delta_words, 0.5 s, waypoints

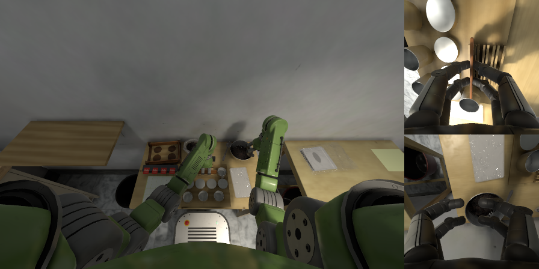R 304 697 352, 0 100 -1, -100 0 8, 22, tips 18 -19 131, 18 19 131, -18 19 131, -18 -19 131. L 22 798 290, -1 98 -19, 1 19 98, 0, tips 18 7 146, 18 -8 146, -18 -8 146, -18 8 146. Base. Head 0 55. Camera 855, 0 82 57, 100 0 0

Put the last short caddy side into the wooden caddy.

R right 0 open 1i500500500m500500500r500500500 L left 20 up 50 away 20 ccw 6t500479488i500530482m500529482r500470482 B500499500
